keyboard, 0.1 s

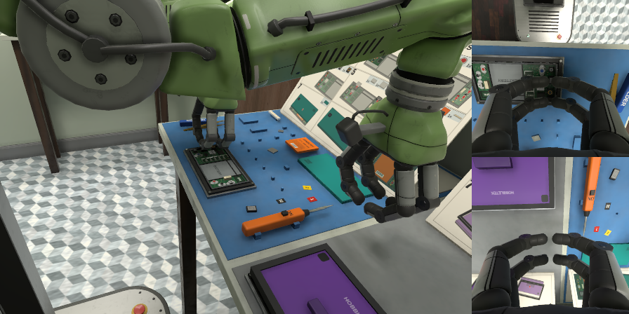R 200 265 321, 0 100 0, -38 0 92, 6, tips 18 -11 131, 18 11 131, -18 11 130, -18 -11 131. L -36 326 571, -11 99 -5, -39 0 92, 2, tips 19 9 131, 18 -10 131, -18 -10 130, -18 10 131. Base. Camera 350, 3 53 85, 100 -6 0

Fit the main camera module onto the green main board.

L> d9 f1 w4 i2 l4 x2 thumb 0 -2 0 index 0 2 0 middle 0 2 0 ring 0 -2 0
